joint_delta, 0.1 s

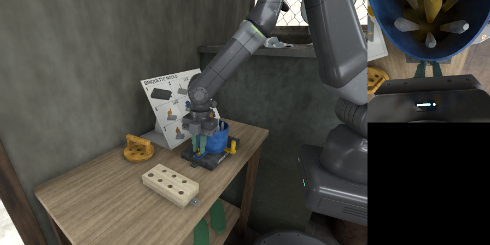R joints -16 43 98 0 39 114, 509 57 57, 0 0 -100, -99 14 0, 16. Torso joints 443. Camera 332 614 418, 36 -84 -41, -92 -39 0

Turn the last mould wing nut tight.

R501500500501502624499
